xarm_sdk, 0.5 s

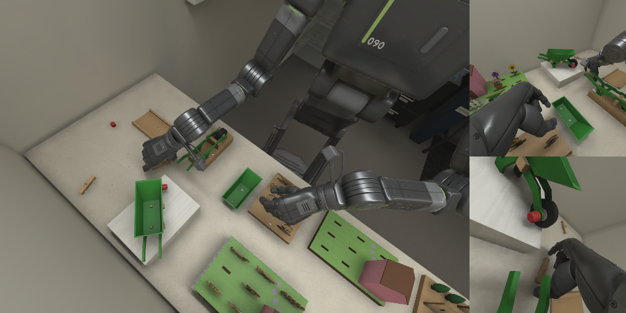R 448 -428 800, -13 -22 -97, 85 -52 0, 51, tips 15 2 125, 15 93 126, 6 43 74, -10 40 66, -21 39 60. L 406 -80 910, -23 -51 -83, -91 41 0, 13, tips 15 -27 124, 16 -67 126, 6 -43 75, -10 -40 66, -21 -39 60. Base. Camera 649 -136 1457, -47 -13 -87, -48 87 13
right.set_servo_cartesian([447.5, -428.1, 799.5, -179.9, 14.7, 58.6])
right.set_gripper_position(452)
right.move_thumb(15.0, 2.3, 124.8)
right.move_index(15.3, 93.3, 125.7)
right.move_middle(5.7, 43.3, 73.9)
right.move_ring(-10.3, 39.9, 65.9)
right.move_little(-21.0, 39.0, 59.6)
left.set_servo_cartesian([405.8, -79.5, 910.1, -180.0, -33.7, -114.1])
left.set_gripper_position(119)
left.move_thumb(15.2, -26.7, 124.2)
left.move_index(15.7, -67.0, 125.7)
left.move_middle(6.1, -43.4, 74.7)
left.move_ring(-10.0, -40.1, 65.7)
left.move_little(-21.5, -38.9, 60.1)
base.move(0.0, 0.0, 0.0)

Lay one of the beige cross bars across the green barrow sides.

right.set_servo_cartesian([447.3, -427.7, 796.0, -179.9, 14.7, 58.6])
right.set_gripper_position(314)
right.move_thumb(15.0, 13.7, 124.3)
right.move_index(15.3, 81.4, 125.4)
right.move_middle(6.3, 43.5, 74.8)
right.move_ring(-9.9, 40.9, 66.4)
right.move_little(-21.4, 39.0, 59.3)
left.move_thumb(15.3, -26.4, 124.3)
left.move_index(15.6, -67.1, 125.7)
left.move_middle(6.1, -43.4, 75.0)
left.move_ring(-10.0, -40.2, 65.5)
base.move(0.0, -0.1, 0.0)
